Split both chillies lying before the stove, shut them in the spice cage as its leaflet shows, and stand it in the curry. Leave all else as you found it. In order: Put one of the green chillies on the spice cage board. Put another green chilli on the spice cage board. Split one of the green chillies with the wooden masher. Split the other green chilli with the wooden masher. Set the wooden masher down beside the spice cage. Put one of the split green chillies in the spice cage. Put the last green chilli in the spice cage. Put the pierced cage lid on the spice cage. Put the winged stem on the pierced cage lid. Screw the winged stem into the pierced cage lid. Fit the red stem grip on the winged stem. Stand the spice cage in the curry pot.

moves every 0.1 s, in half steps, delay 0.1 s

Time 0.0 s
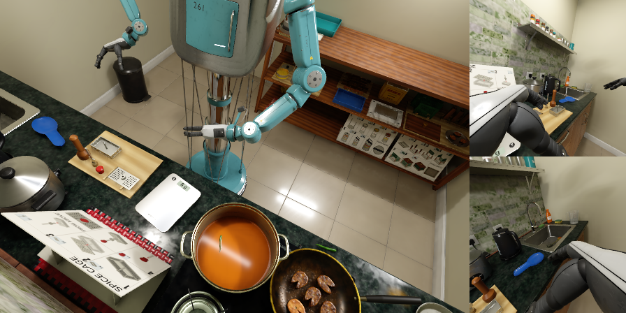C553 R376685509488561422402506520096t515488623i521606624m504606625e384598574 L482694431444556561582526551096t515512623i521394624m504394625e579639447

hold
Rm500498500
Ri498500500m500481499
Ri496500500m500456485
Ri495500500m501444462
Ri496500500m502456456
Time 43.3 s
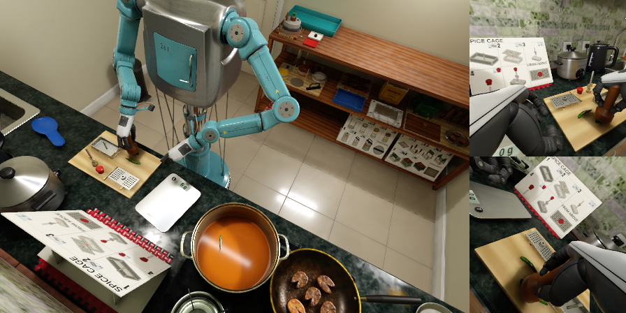C553 R407728433500600498468498405017t516529624i523558623m505562623e387687525 L451716412446577535555500583011t518472607i518435608m507456574e559658425

Rt503528490
hold
R499530508 L496502499
R499510508 L481508506500498500500
R498484506 L462514516501494498500
R486456504e481490493 L443520531501492498500
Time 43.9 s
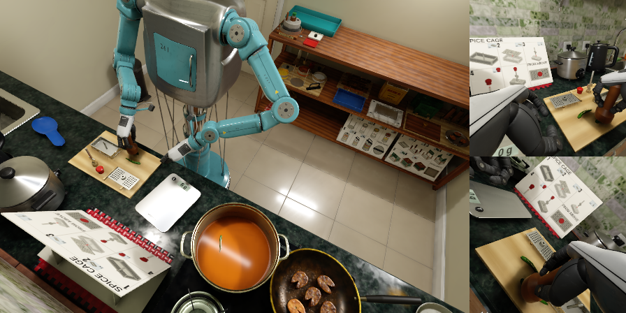C553 R407728434500600499468499405017t516529624i523559624m505564624e387687525 L450717413446577535555500584011t518472607i518435608m507456574e558659425

R470432500t501525491e468484489 L431526539499490497500
R446428498t501523492 L425530544499488497500
R425434495t500522492i499494498m500489496 L423530543498488499500e428566542
R412438492t500521492 L424528541498488499500e425556544
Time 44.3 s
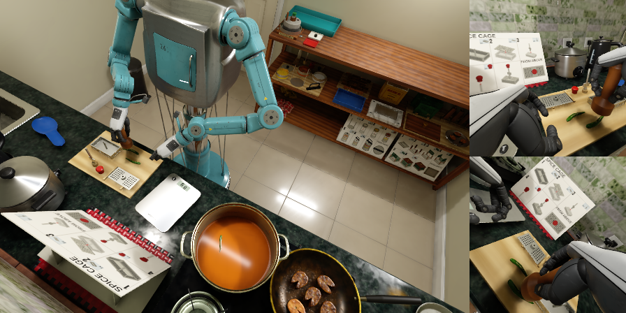C553 R402718434500600500468500405017t517530624i523560624m505564624e381685524 L438721419446577532550500586011t518472607i518435608m507456574e546673431

R410448491t500521493i499495499m500490497 L427528540499488497500e426550546
R409480483t500520493 L442522533499490497500e439538540
R408516472 L460516524
R411538464t500519493i499496498m501491496 L481508512500496500500
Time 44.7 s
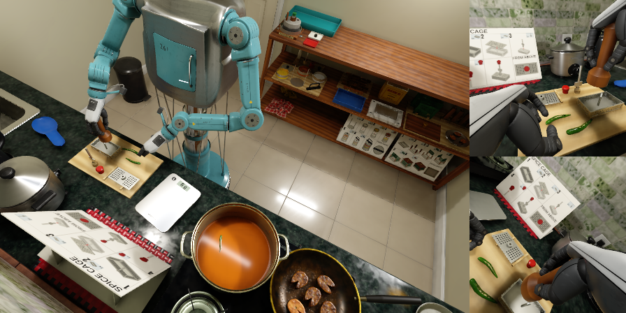C553 R382707432500600500468500405017t517530624i523559624m505564625e371679523 L421728428444578526542500591011t518472607i518435608m507456574e531683440

R414550461t499518494 L494504504500498500500
R416554462t499517495i500497499m500492497 L500500500
R420554463t499518494
R434544470t500519494m500491497
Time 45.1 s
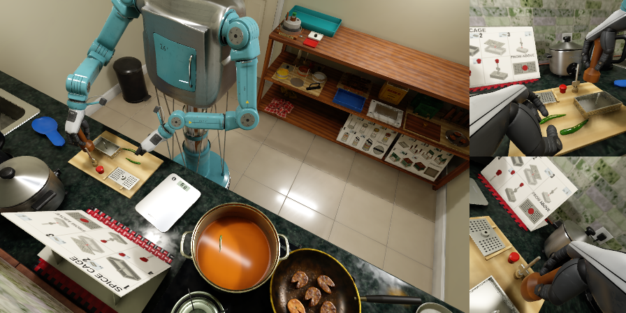C553 R363716424500600501468501405017t516530624i523559624m506564624e367675519 L419729429444579525541499591011t518472607i518435608m507456574e529685442

R453534477
R475518487
hold
hold
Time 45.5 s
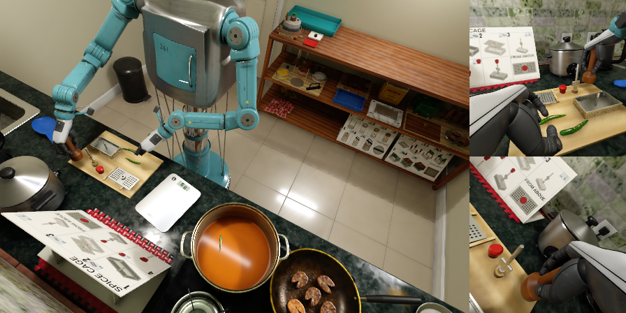C553 R352723419500600500468500405017t516530624i524559624m506564625e366673514 L418729429444579525541500591011t518472607i518435608m507456574e529685442

Rt500517495
R499504502t500516495i499498499m499492497 L497502501
R494518504t500514495i499499499 L482514509
R488532509t500513496m500493497 L465528515500502500500
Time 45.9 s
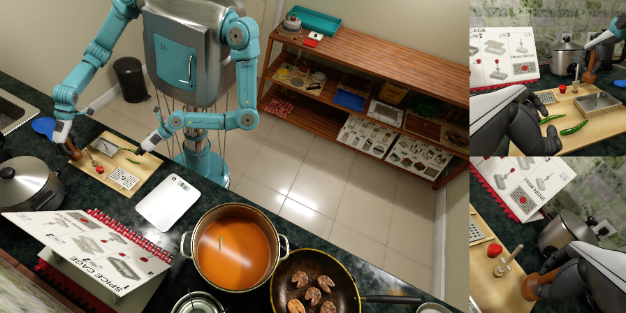C553 R352723419500600500468500405017t516530624i524559624m506564625e366674514 L418729429444579525541500591011t518472607i518435608m507456574e529685442

R490530509t500512497i500499500 L452540521
R494522504t500509498i500499500m500495498 L447542524500502500500
Rt500503499i500499500m500498499 L454540522500502500500
Rt500500499i500501500m499500500 L467536516
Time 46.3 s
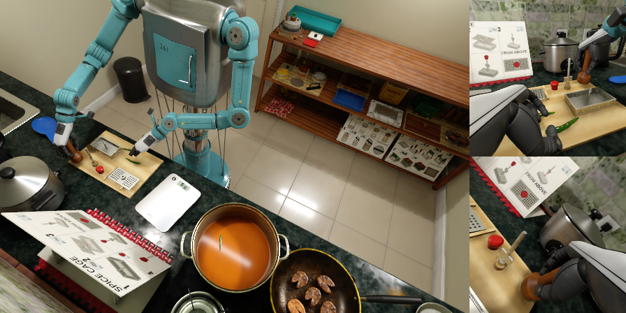C553 R350729420500600500468500405018t516529624i523560624m506564624e367674515 L409736433444579526542499591011t518472607i518435608m507456574e519688447

R500498500t500499500m500502500 L483534507
R500496500t500499500i500502500m500503500 L495530502t499497500i500503500e487500506
R500496500t500498500i500503500m500503500 L500518500t500495500i501505500
Rt500494500i500507500m500506500 L500510500t500495500i501505500
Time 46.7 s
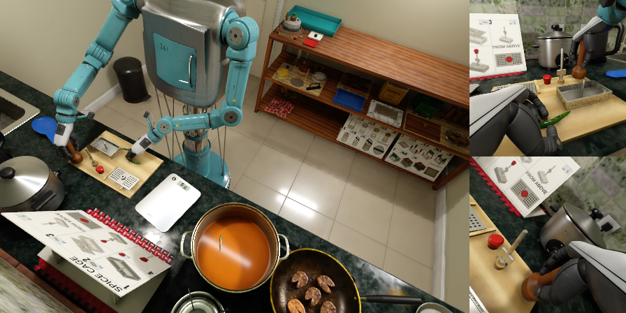C553 R350729420500600500468500405021t516528624i523561624m506565624e367674515 L405743435444579527542499591011t518472607i518435608m507456574e513688450

R500500500t499491500i500511501m500509501 Li500505500
Ri500510501m500507501 Li500505500
Ri500507501 L504510501t500499500i501505500
Ri500504500 L504510501500500500500t500498500i501505500
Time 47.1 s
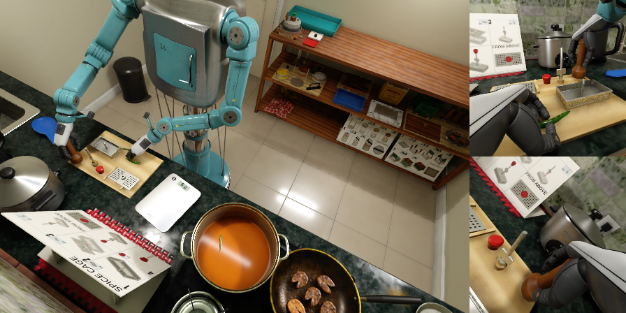C553 R351729420500600500468500405035t516522624i523570625m506572625e367674515 L404744435444579526543500590003t518467607i518441608m507456572e512688450

Rm501501500 Lt500497500i501505500
Lt500501499i500501499
Lt500499498i500503497
Lt501496497i501505496m500500499
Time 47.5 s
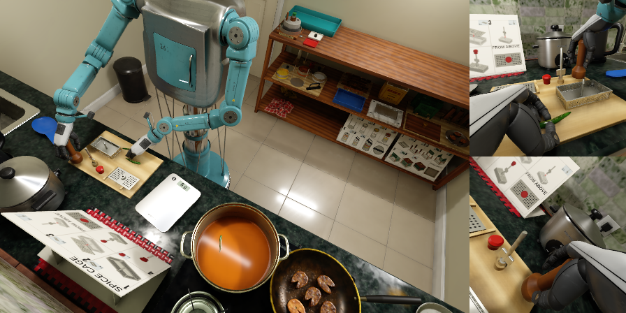C553 R351729420500600500468500405042t515519624i523575625m506575625e367674515 L404744435444579526543501590000t518465607i519444609m507456572e512688450

Lt501494497i501506496m500500497
R500490500 L504506501
R500470500 L504500501t500494497i501506497m500500497
R498450499 L502490501m500500497
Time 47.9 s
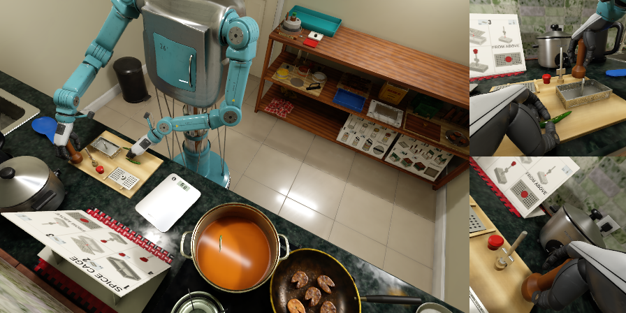C553 R351728420500600500468500405042t515518624i523575625m507575625e367674515 L404744435444579526543500590000t518465606i519445607m507456569e512688450

R497436501 L501478498t500495498i501505498
R500428500 L492464497499502497500t500498499i501504498m500500497
R500426500 L480454497496504492500t500498500i501503499m500499498
R500434500t500499500i500501500m500501500 L461444497494506487500
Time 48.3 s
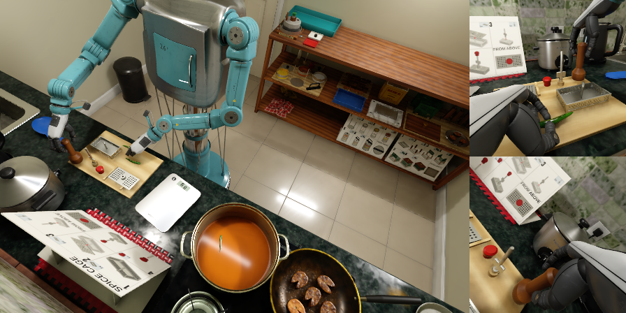C553 R350716420500600500468500405042t515518624i523575625m507575625e364672516 L404740435445579526543500590000t518465606i519445608m507456566e513688448

R498446499 L438436495492510480500i500503498
R498466499 L422446492488512474500t500498499m500500501e398462460
R498486499 L410468491485516469500e375448469
L414488491487514470500e376438478
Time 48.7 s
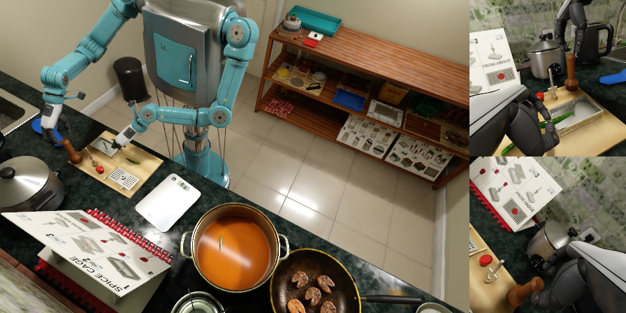C553 R350704420500600500468500405044t515518624i523576625m507576625e361669515 L393728434457587524549500587000t518465606i519445608m507455565e499683442

L430498494489512477500t500497499i501504498e399438486
L458504494492508487500t500496498m500500499e434456494
Li501505497m500500498e471480498
L498500499501500498500
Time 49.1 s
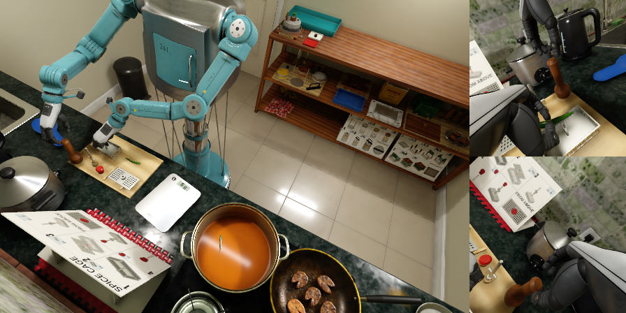C553 R350704420500600500468500405044t515518624i523576625m507576625e361669515 L379728432475595520556497583000t518465606i519445608m507455565e478671438

Lt500498499i500503498
Lm500500501
L501508498499496504500
L501520496496488505500m500500502e501504504
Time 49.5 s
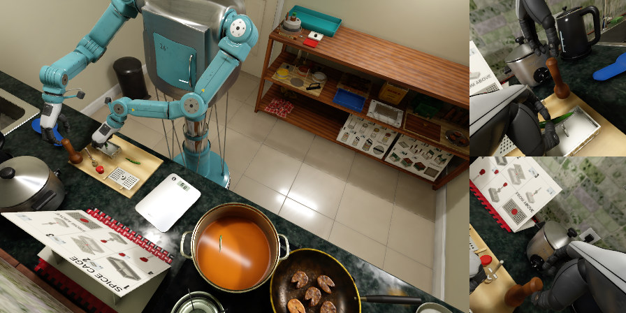C553 R350704420500600500468500405044t515518624i523576625m507576625e361669515 L379728432476595520556497583000t518465606i519445608m507455564e477670438

L501530496495482507500e495502507
L499530497497484508500e492500510
L501528498498490506500e494500511
L502526501e494498506
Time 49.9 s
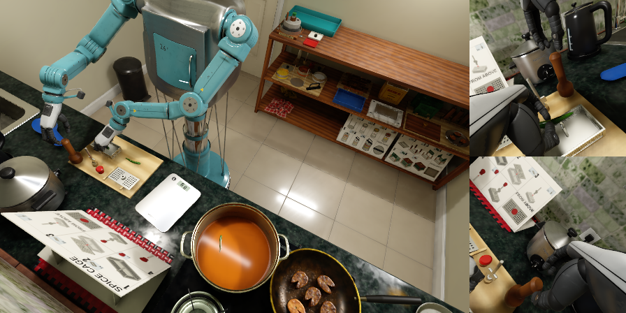C553 R350704420500600500468500405044t515518624i523576625m507576625e361669515 L378733431470594515548501588000t518465606i519445608m507455565e476671440

L502520501t500499500i500502499
Lt500500501i500501500
Lt500501500i500499500
Lt500502500i500498500
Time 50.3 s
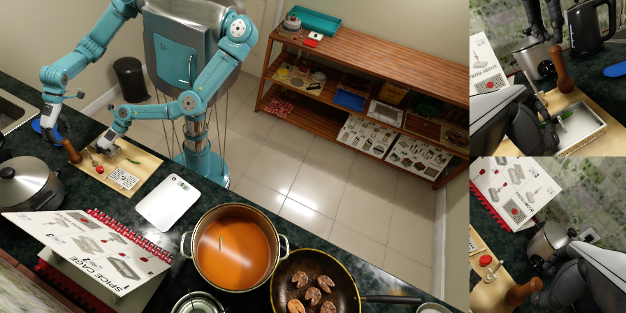C553 R350704420500600500468500405044t515518624i523576625m507576625e361669515 L379737431468594514546502589000t518466606i519445608m507455565e475671441

Lt500503500i500497499
Lt500504500i499494500m500500501
Lt500506500i499491500m500501505
Lt500503500m500500506
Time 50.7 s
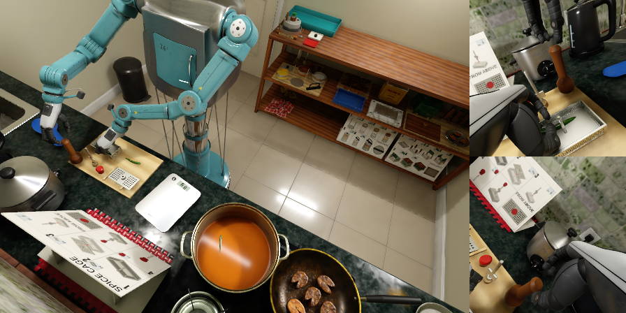C553 R350704420500600500468500405044t515518624i523576625m507576625e361669515 L379737431469594514546502589005t518469607i518442608m507455566e475671441

Lm499500506
Lm499500504
hold
L500498500e496494492
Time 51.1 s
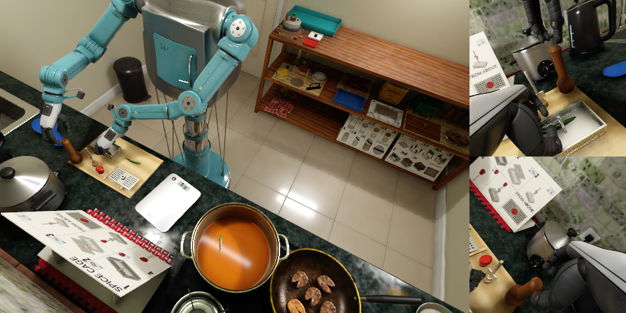C553 R350704420500600500468500405044t515518624i523576625m507576625e361669515 L379737431469594514546502589012t518472607i518434608m506456572e475671441

Lm500500501e495492490
L499496497
L501488498
L504468499e511492476
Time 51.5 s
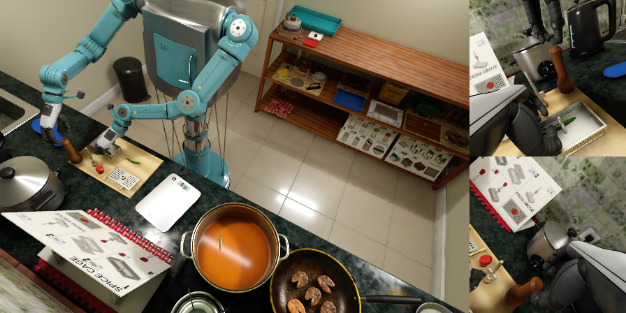C553 R350704420500600500468500405044t515518624i523576625m507576625e361669515 L379736431469594514546502589011t518472607i518434608m506456574e475670439

L524464493503498503500
L554476479506496508500
L581490469508494513500
L595496466509492518500e613522455
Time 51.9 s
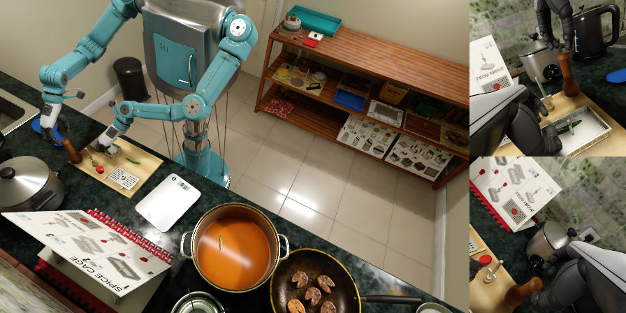C553 R350704420500600500468500405044t515518624i523576625m507576625e361669515 L384730429466593515545502590011t518472607i518434608m506456574e482671433

L597498466510492519500e619522468
L597500466510494519500
L597502466509494518500
L597500464509492518500
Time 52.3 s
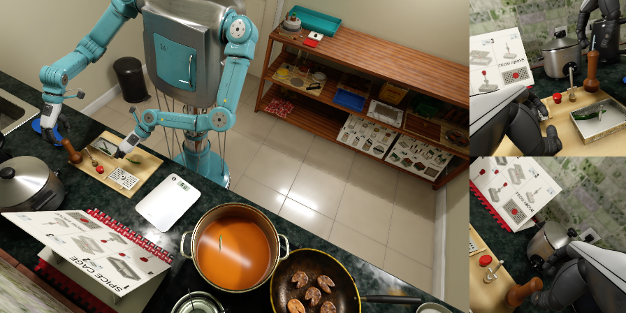C553 R350704420500600500468500405044t515518624i523576625m507576625e361669515 L401729423455587518540501592011t518472607i518434608m506456574e507675426

L587500469507494515500
L566500475507496511500e573488496
L541500485506496508500e544488496
Le520494498
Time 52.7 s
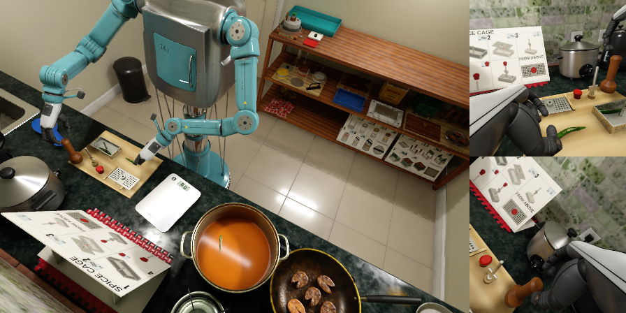C553 R350704420500600500468500405044t515518624i523576625m507576625e361669515 L421729416444580521535500594011t518472607i518434608m506456574e528675425

L504502499500500500500
hold
hold
L481514506
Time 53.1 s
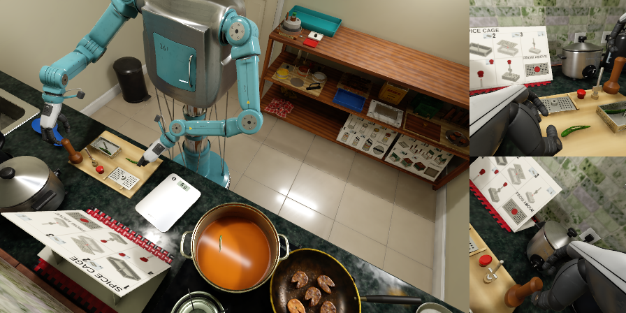C553 R350704420500600500468500405044t515518624i523576625m507576625e361669515 L423729416442579521535500594011t518472607i518434608m506456574e530674425

L462528512
L447538517
L445542519
L454540518
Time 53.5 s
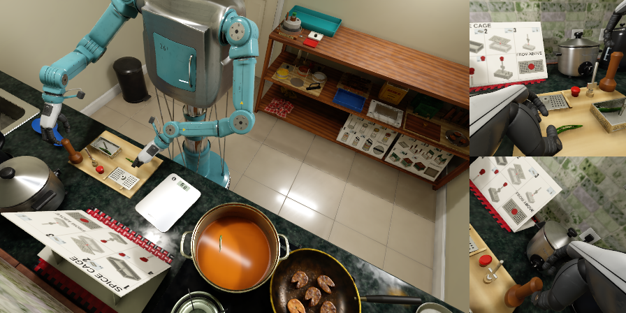C553 R350704420500600500468500405044t515518624i523576625m507576625e361669515 L415735418442579521535500594011t518472607i518434608m506456574e523677428

L466536513
L481534506
L493530502t500497500i500503500e484506509
L500518500t500495500i501506500
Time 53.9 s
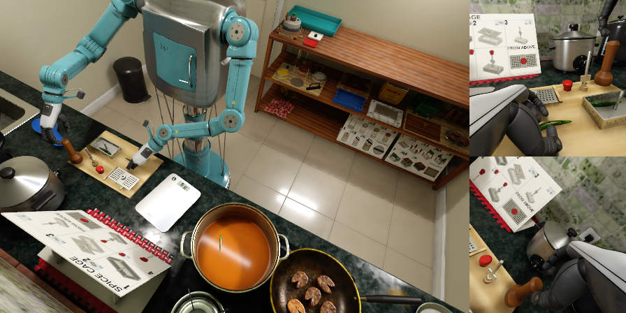C553 R350704420500600500468500405044t515518624i523576625m507576625e361669515 L408743420442579521535500594011t518472607i518434608m506456574e514681433

L500508500
Li501506500
L502506501i500506500
R500500500 L502508501t500499500i500506500
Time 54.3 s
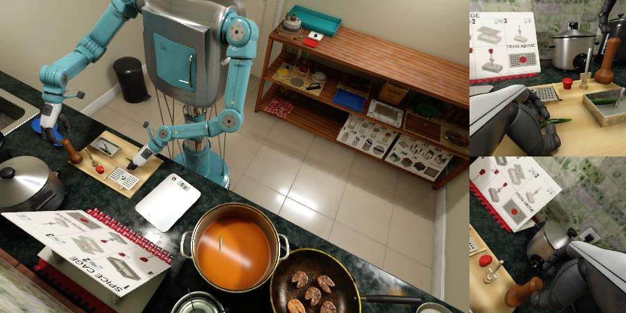C553 R350704420500600500468500405044t515518624i523576625m507576625e361669515 L408744420442579521535500594003t518467607i519441608m506456573e513681433

Lt500498500i501506500
Lt500497500i501506499
Lt500500499i500502498
Lt500498498i500503497m500500501
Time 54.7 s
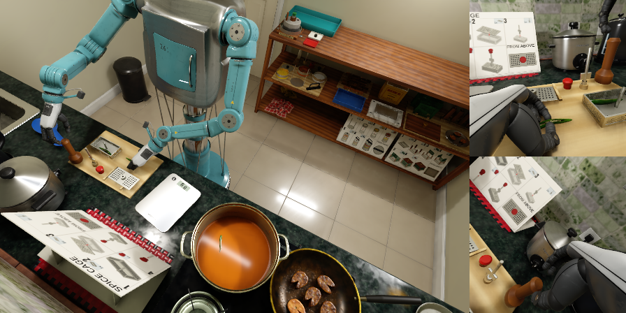C553 R350704420500600500468500405044t515518624i523576625m507576625e361669515 L408744420442579521535500594000t518466607i519445609m506456572e512681433

Lt501495497i501505496m500500498
Li501506497m500500497
L504500501t500493497i501506497m500500497
L504492501i501506497m500500497
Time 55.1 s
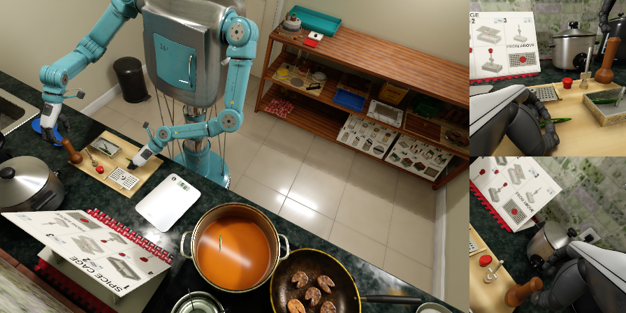C553 R350704420500600500468500405044t515518624i523576625m507576625e361669515 L408744420442579521535500594000t518466606i519446608m506456570e512681433

L501476503t500494498i501505498m500500497
L495462502t501497498i501503498m500500497
L477450511496502492500i500503499m500500497
L457446525492506487500
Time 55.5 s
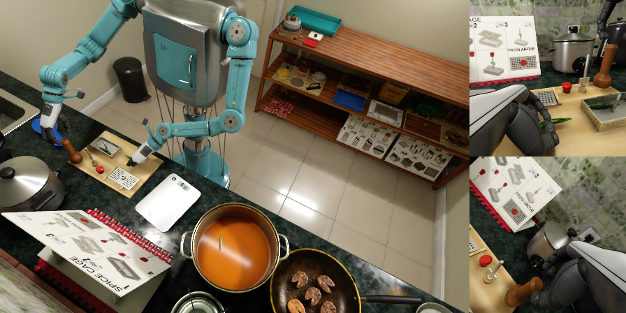C553 R350704420500600500468500405044t515518624i523576625m507576625e361669515 L408739421443579521534500594000t518466606i519446608m506456566e514680432

L435450541490508480500i500503499e424480488
L421458549488508474500t500497499m500500501e398476500
L414464550487508472500e384472516
L418474552486510474500e382464522
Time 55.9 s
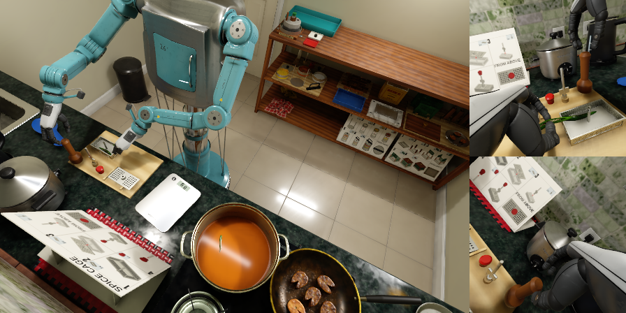C553 R350704420500600500468500405044t515518624i523576625m507576625e361669515 L396730428454587518539502592000t518465606i519446608m506456565e499677430

L432490544488508479500t500496498e397460521
L451502530491506484500i501504498m500499499e423468526
L474504514497502490500t500495497i501505497m500499498
Lt500494497
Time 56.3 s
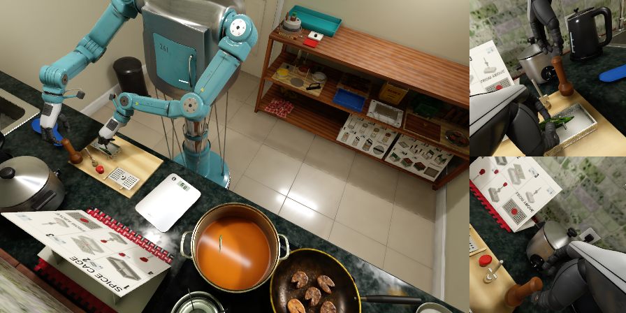C553 R350704420500600500468500405044t515518624i523576625m507576625e361669515 L382728437471595512545502589000t518466606i519446608m506456565e478669435

L500500500500500500500t500495497m500500498
Lt500497499i500503499m500500499
L500504500m500500501
L497518501501500503500
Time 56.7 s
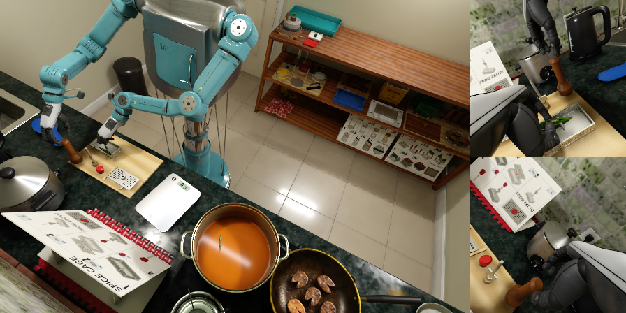C553 R350704420500600500468500405044t515518624i523576625m507576625e361669515 L381728437471595512545502589000t518466606i519446608m506455563e476669436

L497532503503502503500t500497498m500500502
L497534503
L497526501
L498522499502500501500
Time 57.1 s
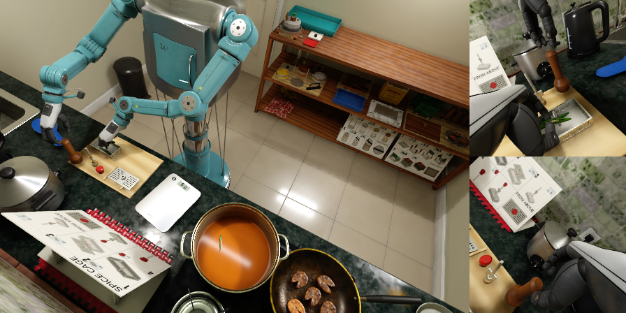C553 R350704420500600500468500405044t515518624i523576625m507576625e361669515 L381734437470595514546501589000t518466606i519446608m506455565e476670438

L500520500t500498499i500502499
L500512500t500499500i500501500
Lt500501500i500499500
Lt500502500i500499500
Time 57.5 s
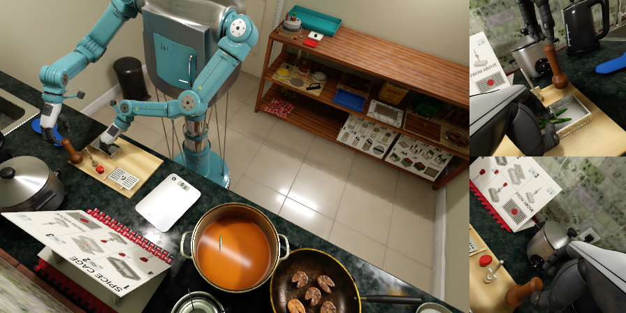C553 R350704420500600500468500405044t515518624i523576625m507576625e361669515 L381737437470594514546501589000t518466607i519446609m506455565e476671440

Lt500502500i500498500
Lt500503500i500497500
Lt500506501i499493499m500500501
Lt500506501i499490499m500501505
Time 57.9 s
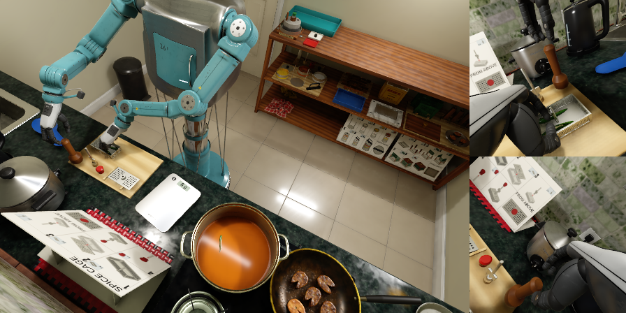C553 R350704420500600500468500405044t515518624i523576625m507576625e361669515 L380737437470594514546501589004t518469607i519443609m506455565e476671440

Lt500503499i499492499m500500506
Lt500500499m500500506
Lm500500504
Lt500499500m500501503
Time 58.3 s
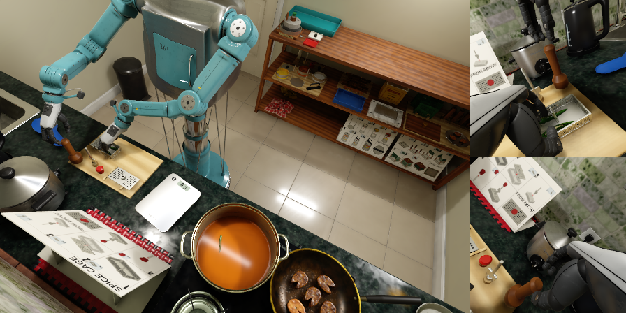C553 R350704420500600500468500405044t515518624i523576625m507576625e361669515 L380737437470594514546501589013t518473606i518434608m506456571e476671440

R503500499t500503500i500498500m500497500 L500498500
R520504492500498500500t500505500i500496500m500495500
R542510483500496500500m500495500 L500494500
R567514473499494497500i500496500 L505476498
R582518465499492497500t500502500i500500501 L515458495501500503500e523496466
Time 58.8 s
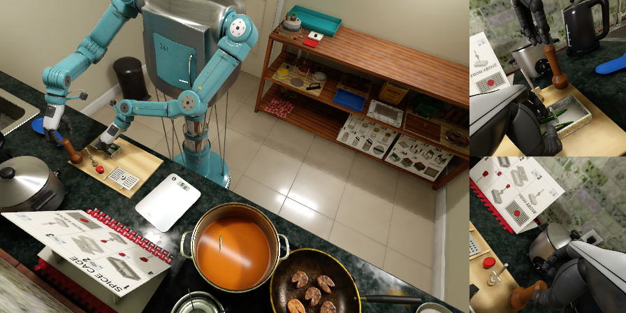C553 R354705419500600500469500405036t515521624i523573625m507572625e362670513 L380736437470594514546501589012t518472607i518434608m506457574e476671440

R589520464499492497500t500506499i500498500m500497499 L545460482504502506500e556504443
R587520463498492499500t500499500i500501500m500499500 L576472472506504508500e591510435
R587524465500492500500t500504499i500497499m500497499 L598480462507504511500e614510434
R587530465501492498500t500498500i500499500m500501500 L604482463508506513500e624502442
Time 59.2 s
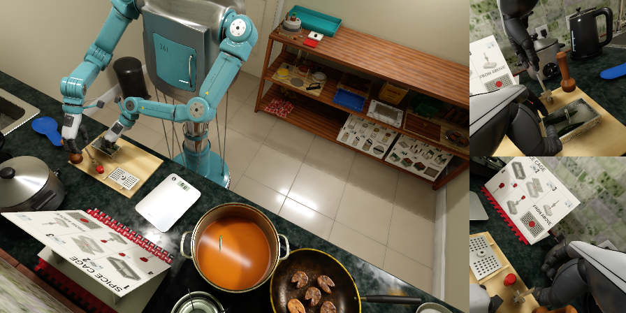C553 R372709412502600499474500403030t515525624i523571625m507570625e370674507 L389729434467593517547501589012t518472607i518434608m506457574e487671430

R584536466499492497500 L604482463510506514500e628494450
R582538467499492497500t500498501 L604482463511506512500e625484459
R582540467499492497500 L605482461509506512500e624476467
R577538468499494497500 L603482460508506513500e623466476
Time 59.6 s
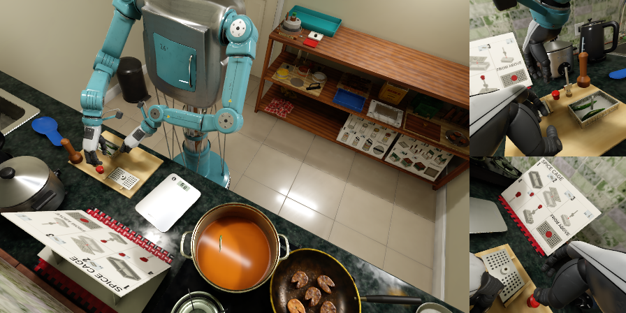C553 R390716404503600499480500402032t515524624i523570625m507570625e380676500 L411724427459588523550500587012t518472607i518434608m506457574e513670420

R564532474498494499500 L602482462508506513500e620460485
R545522482 L602482462509506512500e615452492
R522512491500498500500 L602482462509504512500e609446498
L598482462509504512500
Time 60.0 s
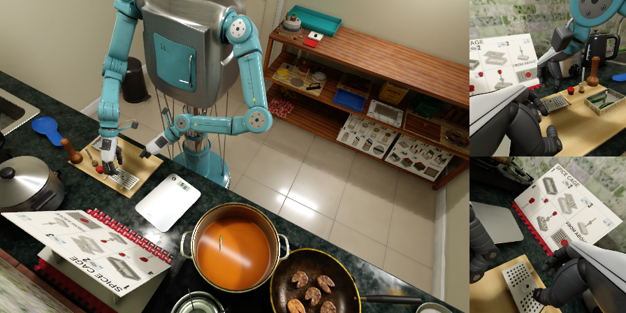C553 R404723399504600499484499401032t515523625i523570625m507570625e388677494 L432720419452583530553500585012t518472607i518434608m506457574e539662416

L583486470507504511500
L561490477506504508500
L532494488
R500500500 L510498495
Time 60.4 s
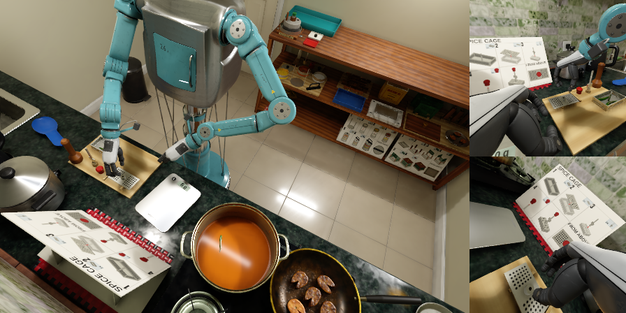C553 R405723398504600499485500401032t515523625i523570625m507570625e389677494 L450717413447577535555501583012t518472607i518434608m506457574e556652418

hold
hold
R500522500500506500500
R500546500498514499500
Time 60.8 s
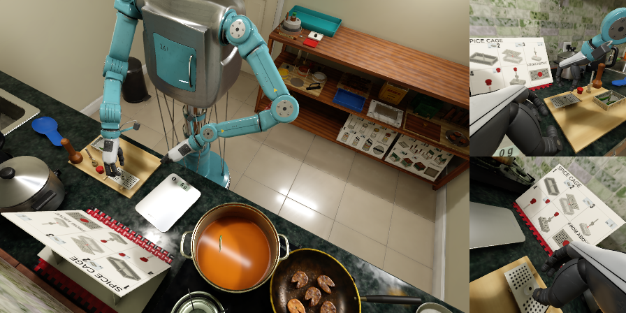C553 R405723398504600499484500401032t515523625i523570625m507570625e389677494 L451716412447577535556500583012t518472607i518434608m506457574e557651418

R501556498498516499500
R501552498500514500500t500504500i500498500m500498500
R500544500500510500500t500506500i500496500m500496500
R497532501
